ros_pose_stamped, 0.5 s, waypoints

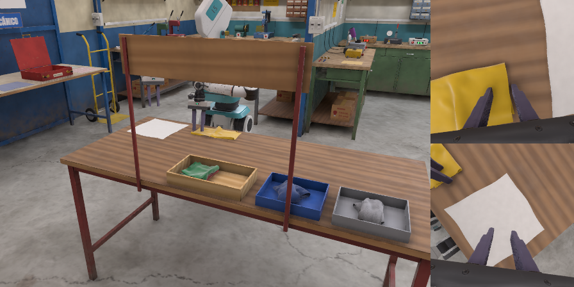R 493 -225 943, 22 14 -96, 72 -69 7, 39. L 451 54 815, 21 5 -98, 1 -100 -4, 44. Base. Camera 2105 991 1523, -82 -41 -39, -44 90 0
right_pose: {position: {x: 0.4935, y: -0.2251, z: 0.9426}, orientation: {x: -0.911, y: -0.391, z: -0.131, w: 0.019}}
right_gripper: {position: 0.0389}
left_pose: {position: {x: 0.4513, y: 0.0539, z: 0.8155}, orientation: {x: -0.994, y: -0.002, z: -0.108, w: 0.023}}
left_gripper: {position: 0.0435}
base: {forward: 0.0000, left: 0.0000, turn_left: 0.000}

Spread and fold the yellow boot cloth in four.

right_pose: {position: {x: 0.4939, y: -0.2250, z: 0.9422}, orientation: {x: -0.911, y: -0.391, z: -0.131, w: 0.019}}
left_pose: {position: {x: 0.4511, y: 0.0615, z: 0.8123}, orientation: {x: -0.994, y: -0.002, z: -0.106, w: 0.027}}
left_gripper: {position: 0.0199}
